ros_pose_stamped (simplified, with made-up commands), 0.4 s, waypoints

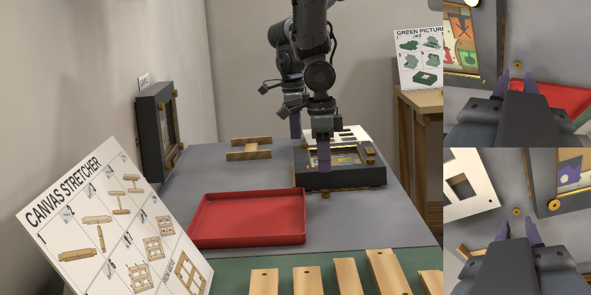R 423 -323 961, 0 0 -100, 7 100 0, 34. L 365 55 961, 0 0 -100, 5 100 0, 34. Base. Camera 433 1526 1349, 11 -97 -22, -99 -9 -10
right_pose: {position: {x: 0.4229, y: -0.3231, z: 0.9607}, orientation: {x: 0.035, y: 0.999, z: -0.001, w: 0.002}}
right_gripper: {position: 0.0344}
left_pose: {position: {x: 0.3650, y: 0.0548, z: 0.9606}, orientation: {x: 0.023, y: 1.000, z: -0.002, w: 0.001}}
left_gripper: {position: 0.0338}
base: {forward: 0.0000, left: 0.0000, turn_left: 0.000}

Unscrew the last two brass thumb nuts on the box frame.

right_pose: {position: {x: 0.4186, y: -0.3047, z: 0.9830}, orientation: {x: 0.377, y: 0.926, z: 0.000, w: -0.003}}
left_pose: {position: {x: 0.3382, y: 0.0369, z: 0.9830}, orientation: {x: 0.264, y: 0.964, z: -0.002, w: 0.001}}
base: {forward: -0.0001, left: -0.0001, turn_left: 0.000}
